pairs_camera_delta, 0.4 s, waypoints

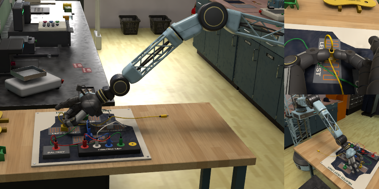R -323 112 1861, -84 55 6, -19 -38 90, 5, tips 0 -16 157, 30 94 177, 0 13 159, -30 95 176. Base. Camera 1701, 4 -93 -36

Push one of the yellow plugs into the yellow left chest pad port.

position x=+0 y=+4 z=+1 rotation rx=+0.0 ry=+0.1 rz=-0.2 grip=-5 thumb thumb_x=+0 thumb_y=+8 thumb_z=-4 index index_x=+0 index_y=+9 index_z=-5 middle middle_x=+0 middle_y=-14 middle_z=-8 ring ring_x=+0 ring_y=+8 ring_z=-4 | base forward=+0 left=+0 turn_left=+0.0
